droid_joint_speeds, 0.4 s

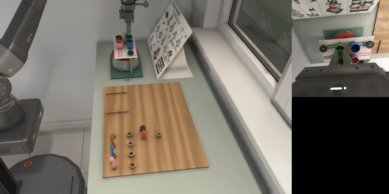R joints -43 56 39 0 87 43, 602 415 190, -3 -2 -100, 0 -100 2, 13. Torso joints 458. Base. Camera 541 -761 773, 10 74 -66, 99 -12 0

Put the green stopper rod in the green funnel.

[0.00, 0.01, 0.00, 0.00, -0.01, 0.00, 0.78, 0.000, 0.000, 0.000, 0.000]
